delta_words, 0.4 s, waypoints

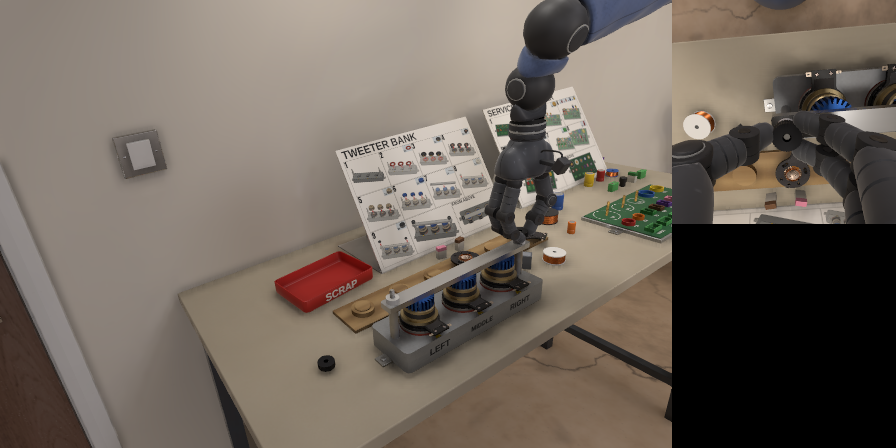R 313 386 768, 0 100 0, -92 0 -39, 16, tips 0 -20 175, 15 18 176, -15 19 177. Base. Camera 1382, -4 40 92, 99 11 0

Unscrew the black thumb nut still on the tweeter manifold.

R left 2 up 2 away 2 ccw 43 close 14t500534481i500475490m500473488 B500500500
